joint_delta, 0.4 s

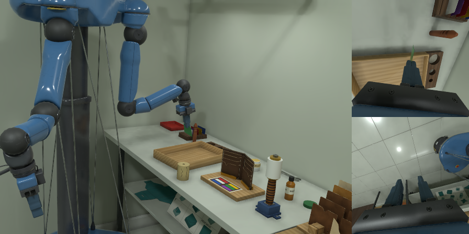R joints 48 33 65 13 -105 -108, 461 -574 907, 8 23 -97, -88 47 4, 38. L joints 60 -11 127 -3 -104 -86, 231 493 925, 6 20 -98, 42 88 20, 0. Torso joints 737. Base. Camera 1382 -1146 1464, -58 78 -24, 79 61 6

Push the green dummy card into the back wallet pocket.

R500500499500500500500 L294512518467476666500 B500500500
